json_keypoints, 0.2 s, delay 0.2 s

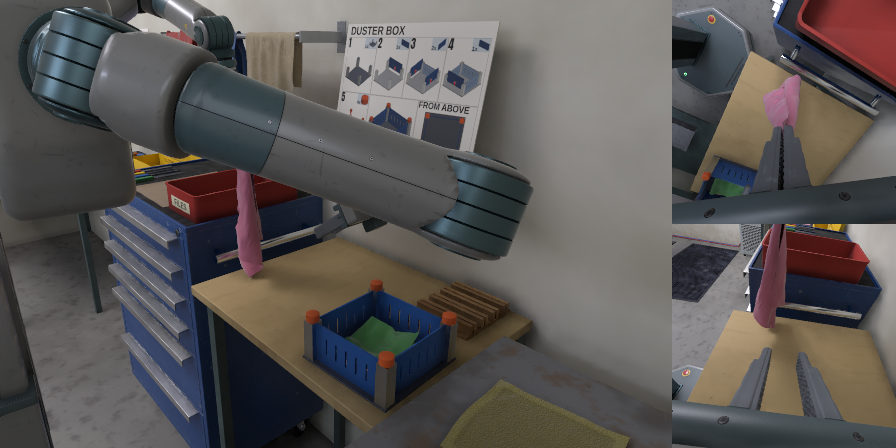R 514 -36 1044, -11 81 -57, 99 13 0, 35. L 428 215 1179, 10 -10 -99, 72 70 0, 2. Base. Camera -32 -847 1428, 54 77 -36, 82 -57 1
{"right": {"points": [527.1, -133.2, 1112.5, 486.9, -39.3, 1043.8, 541.2, -32.0, 1043.8]}, "left": {"points": [415.6, 226.9, 1297.5, 435.9, 222.3, 1178.8, 419.8, 206.8, 1178.7]}, "base": [0.0, 0.0, 0.000]}

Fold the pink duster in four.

{"right": {"points": [530.1, -123.3, 1091.0, 490.0, -29.4, 1022.3, 544.4, -22.2, 1022.2]}, "left": {"points": [445.3, 211.4, 1271.1, 466.0, 208.6, 1152.3, 448.6, 191.1, 1152.2]}, "base": [-0.2, 0.1, 0.000]}
